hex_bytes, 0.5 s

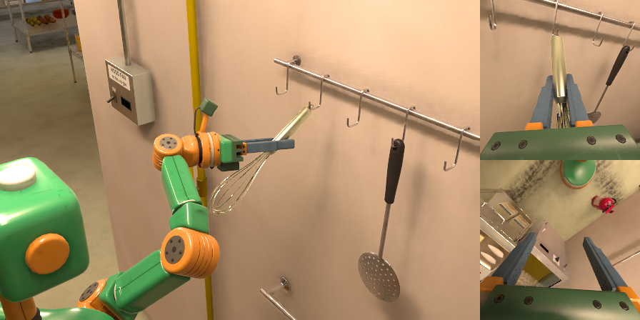R -43 599 281, 0 100 0, 15 0 99, 80. L 79 453 892, 95 8 30, 31 -28 -91, 18. Camera 1954, -1 48 88, 100 2 0

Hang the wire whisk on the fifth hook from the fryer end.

7FD8047FF800800800000742771935717BD793FFFF
